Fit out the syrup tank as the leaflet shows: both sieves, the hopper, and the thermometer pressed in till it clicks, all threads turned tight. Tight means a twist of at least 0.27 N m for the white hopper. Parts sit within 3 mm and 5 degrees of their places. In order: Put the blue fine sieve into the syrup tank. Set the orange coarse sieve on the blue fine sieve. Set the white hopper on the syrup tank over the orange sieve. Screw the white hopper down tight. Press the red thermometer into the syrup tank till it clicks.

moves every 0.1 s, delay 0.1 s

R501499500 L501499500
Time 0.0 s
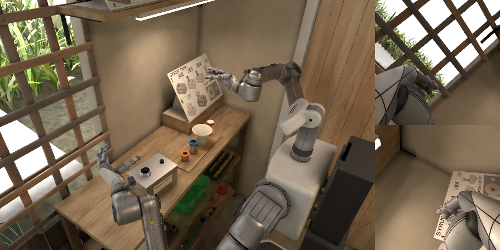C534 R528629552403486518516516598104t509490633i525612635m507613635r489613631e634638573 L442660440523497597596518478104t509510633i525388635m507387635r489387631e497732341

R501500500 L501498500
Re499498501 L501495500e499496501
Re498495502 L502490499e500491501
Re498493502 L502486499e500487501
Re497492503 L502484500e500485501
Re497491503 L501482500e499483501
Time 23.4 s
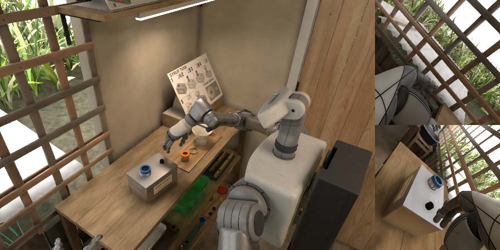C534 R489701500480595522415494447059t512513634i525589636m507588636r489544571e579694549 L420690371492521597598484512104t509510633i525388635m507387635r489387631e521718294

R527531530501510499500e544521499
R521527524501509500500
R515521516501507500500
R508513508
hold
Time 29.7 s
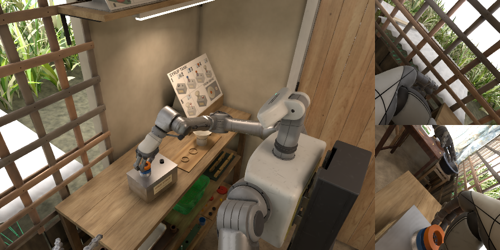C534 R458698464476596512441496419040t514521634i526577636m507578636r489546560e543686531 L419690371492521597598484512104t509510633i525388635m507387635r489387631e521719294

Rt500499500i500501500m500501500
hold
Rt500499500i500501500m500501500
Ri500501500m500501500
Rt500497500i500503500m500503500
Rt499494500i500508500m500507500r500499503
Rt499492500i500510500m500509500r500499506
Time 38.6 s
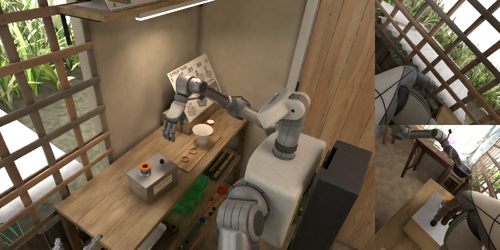C534 R488682499501600500453500411075t511504634i525595636m506596635r489598631e569677551 L419690371492521597598484512104t509510633i525388635m507387635r489387631e521719294

R473485458500473501500t500502500i500501500m500501500
R472487457500473500500m500501500
R472489456500473500500e450475463
R472491456500473501500e454470461
R472494456499473501500e456465457
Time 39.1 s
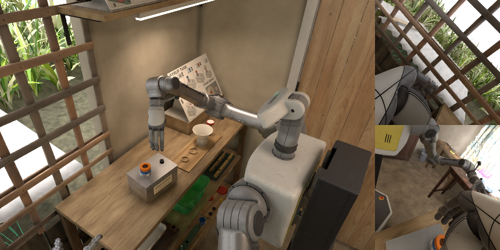C534 R472675475501600500504500400076t511505634i525597636m506598635r489598631e540666534 L419690371492521597598484512104t509510633i525388635m507387635r489387631e521719294

R472498456499474501500e460466453 Le498501501
R473501459500475501500e465465450 Le499500501
R480504468500481501500e473470457
R487505479500487501500e484481468
R495502491e492491483
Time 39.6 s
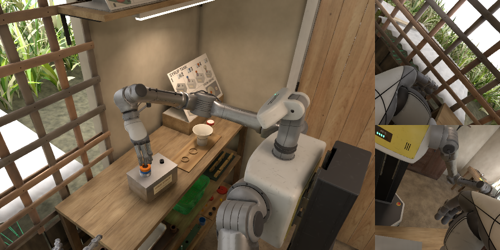C534 R458676454501600499546499411076t511505634i525597636m506598635r489598631e520648510 L419690371492521597598484512104t509510633i525388635m507387635r489387631e521719294

Re496498494
R502499501500500501500
hold
hold
R501499500
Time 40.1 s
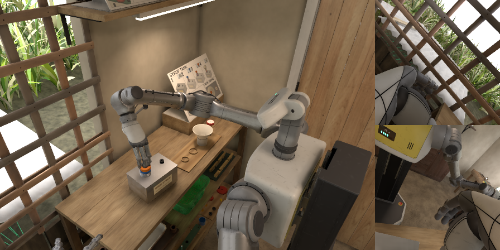C534 R457676453500600500549499413076t511505634i525597636m506598635r489598631e518646506 L420690371492521597598484512104t509510633i525388635m507387635r489387631e521719294

Rt500499500i500502500m500501500r500501500
R505500506500503500500t499495500i500505500m500505500r500505500e505496508
R511502514500509500500t499492500i500508500m500508500r500508500e513498524
R518505525500516501500t498490500i500510500m500510500r500510500
R525509535500521501500t498490499m500510500r500510500
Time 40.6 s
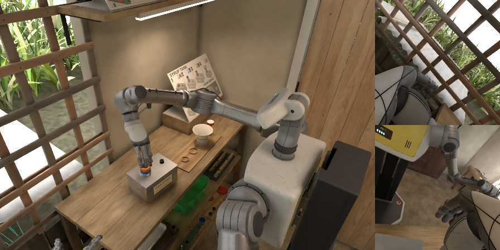C534 R459677457500600500541500409090t510498634i525605636m506604635r488605631e521646511 L419690371492521597598484512104t509510633i525388635m507387635r489387631e521719294

R529510541499525500500t499490497i500509497m500510498r500511498
R530511542499527499500t499490495i500510495m500510496r500511496e549512553
R530511542499527499500t499489494i500512494m500511494r500509495
R530511541500526500500t499491495i500512493m500509495r500508495
R531511542500526500500i500505496
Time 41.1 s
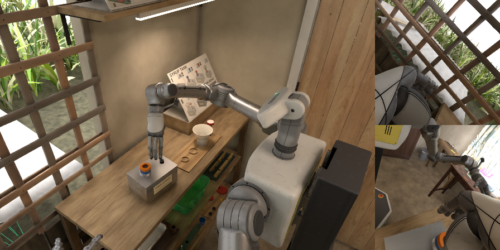C534 R474683479500600500494500400104t508481628i525617633m506621630r488621627e545652540 L420690371492521597598484512104t509510633i525388635m507387635r489387631e521719294

R530511542499526500500i500505496
R530511542499526500500i500503498e558500528
R530511541500526500500e558498523
R530510541500526500500
R529511541500526500500
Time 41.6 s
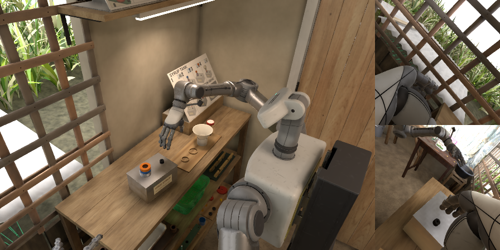C534 R490690501500600500447500415104t507478627i525624628m506625628r488625624e577654557 L420690371492521597598484512104t509510633i525388635m507387635r489387631e521719294

R529511542500527499500
R529511542500526499500
R530511542500526500500
R530511541501526500500
R530511541501526500500
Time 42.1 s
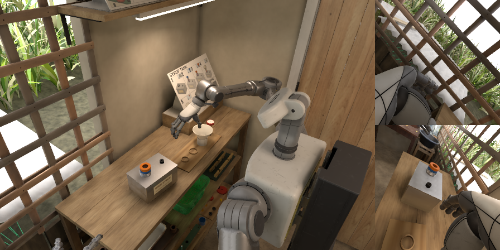C534 R505696524500600500412500452104t507478627i525624628m506625628r488625624e608653561 L420690371492521597598484512104t509510633i525388635m507387635r489387631e521719294

R529511541500526500500e543490493
R528512541500526500500
R528511540501526500500
R524509534501522500500
R518506525501516500500
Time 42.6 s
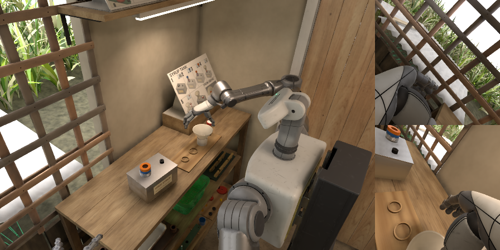C534 R520702546500600500400500499104t507478627i525624628m506625628r488625624e632648557 L420689371492521597598484512104t509510633i525388635m507387635r489387631e521719294

R511504514500509500500
hold
hold
hold
hold
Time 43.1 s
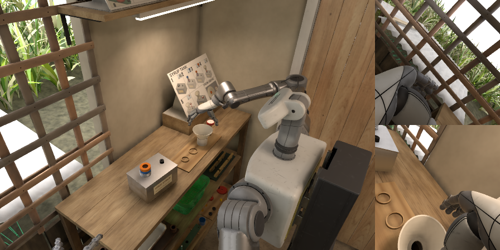C534 R524703552500600500401500510104t507478627i525624628m506625628r488625624e637647555 L420690371492521597598484512104t509510633i525388635m507387635r489387631e521719294

hold
hold
R500499499
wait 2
R501501499i500498501m500499500
R501507494t500501500r500498501
R500514490t500505502i500496502m500498501
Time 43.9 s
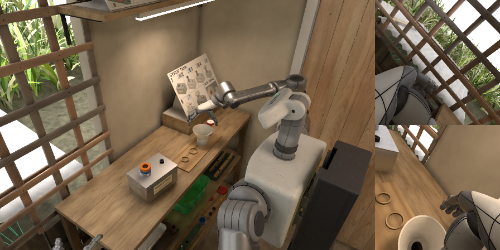C534 R523704551500600500400500510104t507478627i525624628m506625628r488625624e637647555 L420690371492521597598484512104t509510633i525388635m507387635r489387631e521719294

R500517492501501500500t500501500i500499500m501500500
R500517496t500505502i500497502m500498501r500495503
R501517498500500500500t500499500i500500501m500499501r500500501
R501515499t500503502i500496503m500495503r500497502
R501509500t501505504i500493504m500493505r500495503
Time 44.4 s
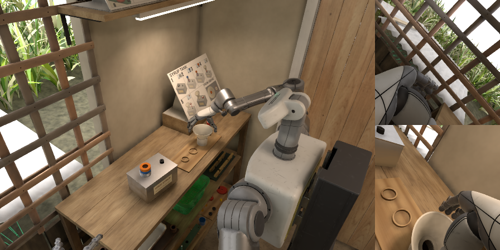C534 R523712548500600500401500511104t508482628i525620630m507622629r489621627e636653556 L420690371492521597598484512104t509510633i525388635m507387635r489387631e521719294

Rt501509505i500490504m500490505r500491505
Rt501511504i500489503m500490503r500490503
Rt500503501i500499500m500489501r500489501
Ri500503499m500489500r500489500
Rm500494500r500494500
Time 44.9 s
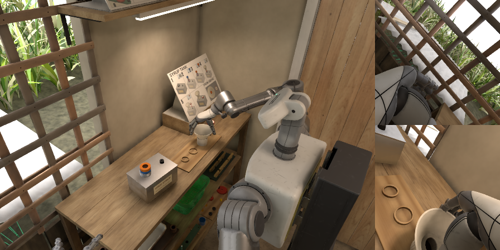C534 R523715548500600500401500510104t508488632i525613634m507608635r489609631e636654556 L420690371492521597598484512104t509510633i525388635m507387635r489387631e521719294

Rm500495501r500499500
Rt500509502i500497501m500498500r500499501
Rt500521505i499490503m500495500r500498501
Rt501533505i499483504m500491500r500494501
Rt500535504i499483504m500489500
R501499500t500534504
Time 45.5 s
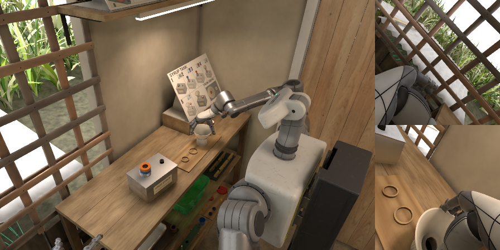C534 R523715548501600500401501510101t509490633i525612634m506602635r488604631e636654556 L420689371492521597598484512104t509510633i525388635m507387635r489387631e521719294

R500493500t500533503r501494501
R500487500t500532503
R501483499t499532503i498484503m500488500
R501483499t499531503
R501489499t499531503
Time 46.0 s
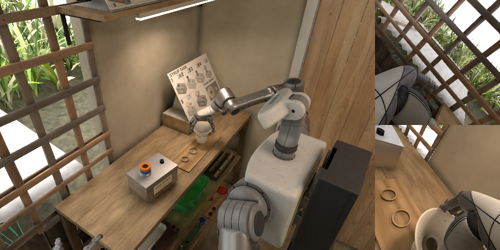C534 R523709548500600500401500510098t509492633i526611635m506602635r488604631e636652556 L420689371492521597598484512104t509510633i525388635m507387635r489387631e521719294

Rt499532503i498486503
Rt499532503
Rt499532503
R501497500t499531503
R501489499500499500500t498531503
R498479496500496500500t498531503
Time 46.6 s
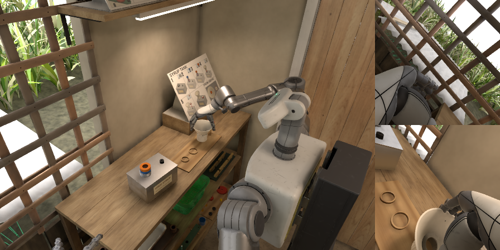C534 R523707548500600500401500510098t509492633i526611635m506602635r488604631e636650556 L420690371492521597598484512104t509510633i525388635m507387635r489387631e521719294

R489474484500487500500t498531503i497486503
R480474471500479500500t498531503r501493500
R475477464500474500500t498531503e465498509
R473479461500472500500t498531503m501488500
R472481460500472500500t497531503r502495501
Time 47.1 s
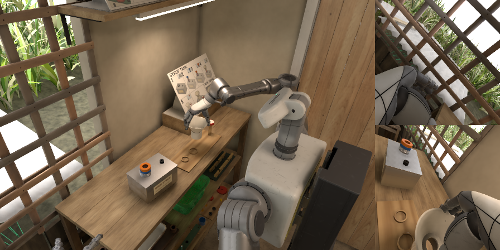C534 R514695536500600501403501477098t509492633i525611635m506602635r488603631e627648558 L420689371492521597598484512104t509510633i525388635m507387635r489387631e521719294

R472482460500473500500t497531503r502496501
R472483459499473500500t497531503r502495501
R472484459499473500500t497531503r501493501
R472484459500472500500t497531503
R471484459500472500500t497531503
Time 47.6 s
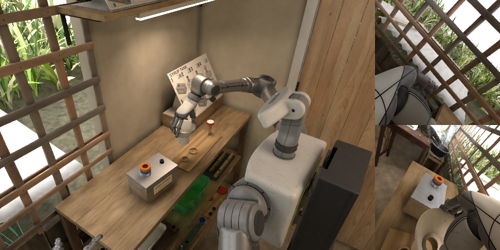C534 R498686514500600501427501432098t509492633i525611635m506602635r488604631e600650561 L420690371492521597598484512104t509510633i525388635m507387635r489387631e521719294

R471486459499473500500t497531503
R472487459499473501500t496531503e441497483
R472487459500473501500t496531503e441495478
R472487459500473500500t496531503
R472487459500473500500t496531503
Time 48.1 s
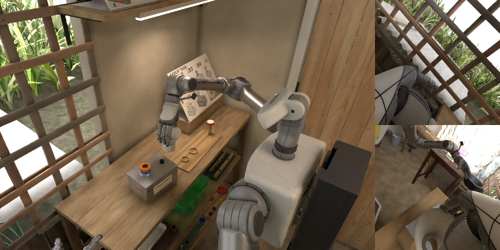C534 R482679492500600501471501404098t509492633i525611635m506602635r488604631e567649553 L420690371492521597598484512104t509510633i525388635m507387635r489387631e521719294

R472488459500473501500t496531503
R472490458500473501500t496531503
R472491458500473500500t496531503
R472491459500474500500t496531503e449488444
R473493461500475501500t495531503e454485441
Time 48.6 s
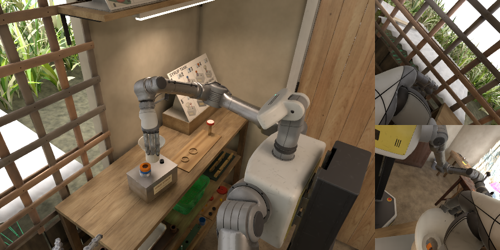C534 R466674469500600500522500403098t509492633i525611635m506602635r488604631e535647530 L419690371492521597598484512104t509510633i525388635m507387635r489387631e521719294

R480495469501480501500t495531503e465487448
R487497479501487501500t495531503r502493501e478488462
R494498491501493501500t495531503e489491478
R500499498500498501500t495531503e497496493
Rt495531503
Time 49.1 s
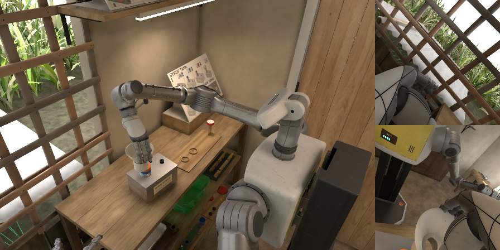C534 R457672457500600500548500413098t509492633i525611635m506602635r489604631e520641508 L419690371492521597598484512104t509510633i525388635m507387635r489387631e521719294

Rt495531503
Rt495531503
Rt494531503m501489500
Rt494531503
Rt494531503
R502499501t494531503
Rt494531503
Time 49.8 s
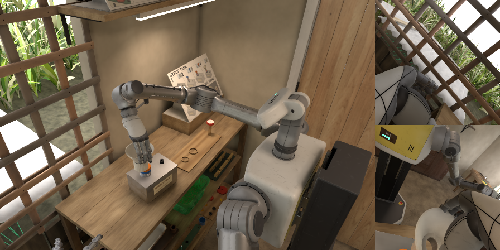C534 R457672457500600500548500412099t509491633i526611635m507602635r489604631e520641508 L419690371492521597598484512104t509510633i525388635m507387635r489387631e521719294

Rt494531503
Rt494531503
R503499504t494531503
R505501512501499500500t494531503
R505504518501500499500t494531503
R505506520501500499500t494531503
R505508517501500499500t494531503
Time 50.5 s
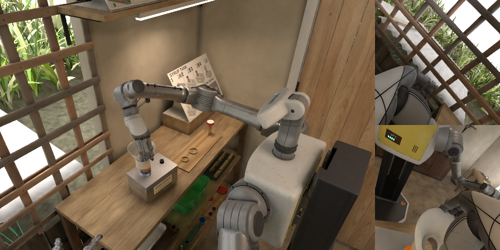C534 R458674462500600501548501412099t509491633i526611635m507602635r489604631e521641511 L420690371492521597598484512104t509510633i525388635m507387635r489387631e521719294

R504509510t493531502
R503507503t493531502
R502503500t493531502i497487503
Rt493530503
Rt493530503
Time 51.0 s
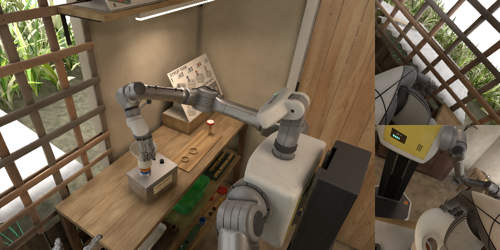C534 R459677466501600502548501412098t509492633i525611635m507601636r489603632e523644514 L419690371492521597598484512104t509510633i525388635m507387635r489387631e521719294

Rt493530503
R502500500t493531503
R502502500t493531503
R501504500t493531503
R501504500t493531502
R502504500t493531502
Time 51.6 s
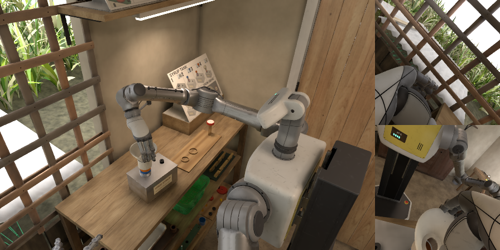C534 R459679466501600502548501412099t509491633i525611635m507601636r489603632e523645514 L419690371492521597598484512104t509510633i525388635m507387635r489387631e521719294

R502504500t493531502
R502504500t493530502
R502504500t492530502
R502502500t492530502
Rt492530502
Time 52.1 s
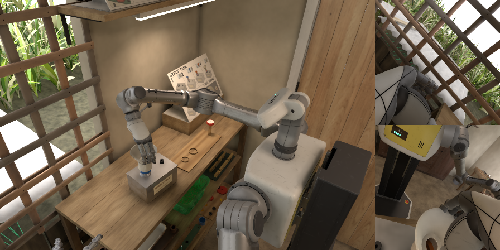C534 R459682466501600502548501412098t509492633i525611635m507601636r489603632e523647514 L419690371492521597598484512104t509510633i525388635m507387635r489387631e521719294

Rt492530502
Rt492530502m501489500
Rt492530502i496487503
R502501500t492530502
R502505500t492530502
R501508500t492530502
R501508500t492530502e498503498
R502508500t492530502e498502499
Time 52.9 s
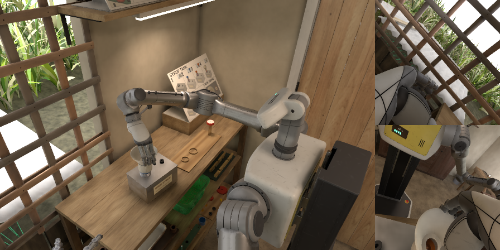C534 R459684466501600502548501412098t509492633i525611635m507601636r489603632e523649514 L419690371492521597598484512104t509510633i525388635m507387635r489387631e521719294

R502507500t491530502
R502505500t491530502
R502502500t491530502
Rt491530502m502490500
Rt491531502
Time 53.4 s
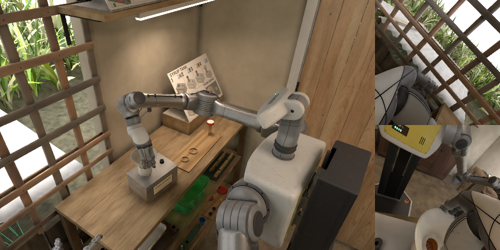C534 R459687466501600501548500412098t509492633i525611635m507601636r489603632e523650515 L419690371492521597598484512104t509510633i525388635m507387635r489387631e521719294

Rt491531502
R503501500501504501500t491531502
R503501499501511500500t491531502i498487502
R503501499501521500500t491531502
R503501498501531501500t491531502
R504501497501538501500t491531502e525501532
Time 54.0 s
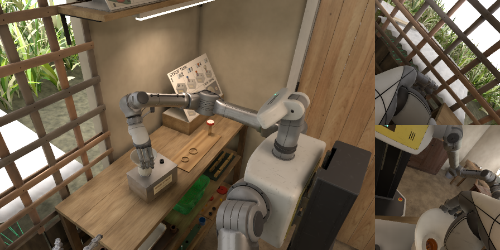C534 R459687465502600501532500405097t509492633i525609635m508601636r489603632e526651519 L419690371492521597598484512104t509510633i525388635m507387635r489387631e521719294

R503501497501544500500t491531502e527496532
R502501496501547500500t491531502
R501501496501548501500t490530502m500490500
R500501497500548501500t490530502e520481517
R500501497500548500500t490530502
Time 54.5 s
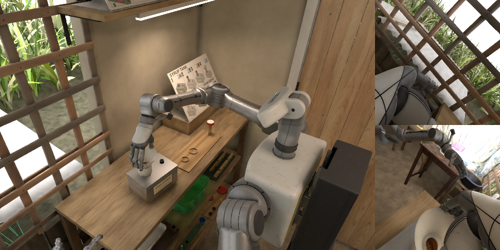C534 R459687463502600500454501411097t509492633i526609635m508601636r489603632e539648535 L420690371492521597598484512104t509510633i525388635m507387635r489387631e522718295

R499501497501547500500t490530502
R498501498501547500500t490530502
R498501499500547500500t490530502i497489503
R497501499500548499500t490530502
R497501500501548499500t490530502
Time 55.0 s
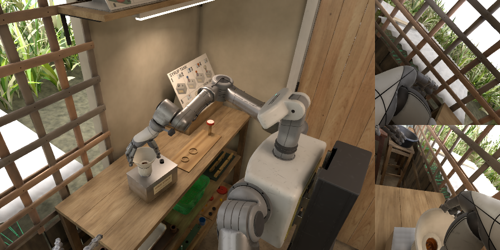C534 R458687462501600498402500479097t509492633i526610635m508601636r489603632e541641536 L420690371492521597598484512104t509510633i525388635m507387635r489387631e521719294

R497501501501548499500t490530502
R497501502501548499500t490530502
R498501503501548499500t490530502
R498502504500547499500t490530502e476480461
R499502504500547499500t490530502e481457454
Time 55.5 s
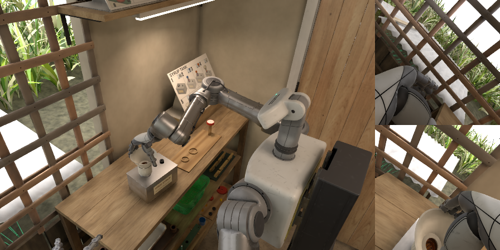C534 R455688462499600498422501563098t509492633i526611635m508601636r489603632e528637521 L420690371492521597598484512104t509510633i525388635m507387635r489387631e521719294

R500502505500546499500t490530502e486447449
R500501505500542499500t490530502e489458450
R501501505500535499500t495515502i498494501m500495500r501497500e492470456
R502501504499527499500t500501500i500500501m500500501r500500501e494479464
R502501503499517500500t500500501i500501500m500501500r500501500e496490478
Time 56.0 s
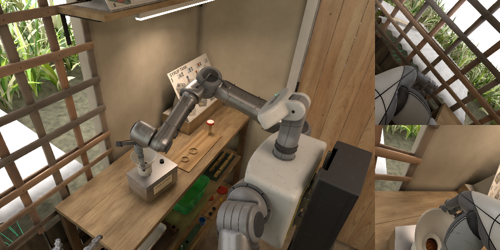C534 R454688464498600499490500599098t509491633i526610635m508600636r489602632e522615497 L419690371492521597598484512104t509510633i525388635m507387635r489387631e521719294

R502501502500507500500t500501500i500501500m500501500r500501500
R502500501t500502501m500501500r500501500
Ri499501500m500502500r500502500
Rt500500501i499504498m500505500r500505500
Rt500499499i499508496m500512499r500511498
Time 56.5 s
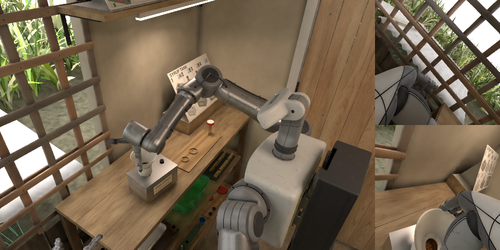C534 R454688464498600499505501600104t508485631i526615634m508603636r489605632e522612492 L419690371492521597598484512104t509510633i525388635m507387635r489387631e521719294

Rt500496497i498509494m499515496r500513496
Rt499491494i498512491m499514494r500511495
Rt499494496i500510493m499509495r500508496
Rt500499499i501501499
Ri501496503
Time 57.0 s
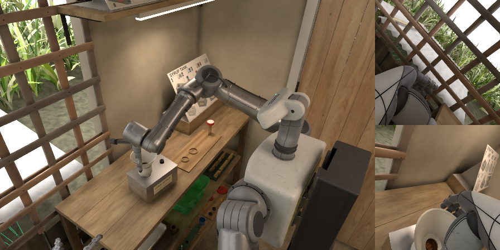C534 R454688465498600499505501600104t507478627i525629625m507622630r489622626e521613492 L419690371492521597598484512104t509510633i525388635m507387635r489387631e521719294

Rt500501500i500496502
R502499499499494500500t500501500i500498501m500499500
R502499498498483500500i500498501
R502498497498470500500i500498501
R503498497497459499500t500501501
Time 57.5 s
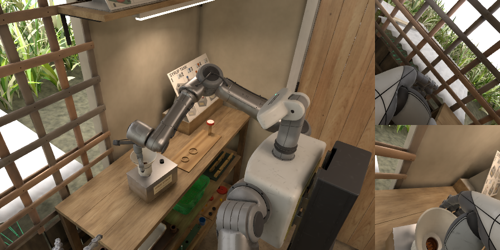C534 R454688464499600498487502599104t508480627i525623629m507622630r489623626e523612494 L419690371492521597598484512104t509510633i525388635m507387635r489387631e521719294

R504499496496450498500e519500539
R505500497496446498500e523505545
R506500498497444497500e523511545
R506500499497444496500e522516542
R505500500497444496500e520516536
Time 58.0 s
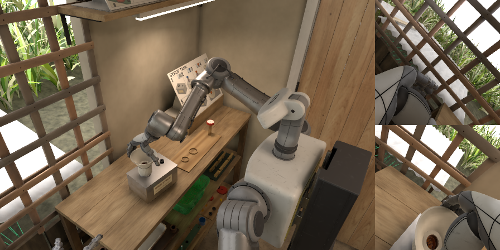C534 R456688462509600496412510546104t508481628i525622629m507622630r489623626e533613515 L420689371492521597598484512104t509510633i525388635m507387635r489387631e521719294

R505500501498444496500e516515527
R505500502499444497500e510515519
R504499502500446497500e503517512
R504499502500446497500
R504499502500445498500
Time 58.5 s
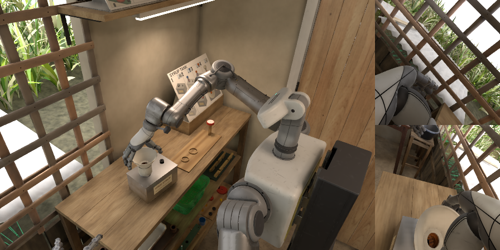C534 R459689463515598510416518448104t508481628i525622629m507622630r489623626e540621528 L420690371492521597598484512104t509510633i525388635m507387635r489387631e521719294

R503499503499445500500
R503499504499444500500
R503499504500444499500
R502499503500444499500e473518472
R501500503500443499500
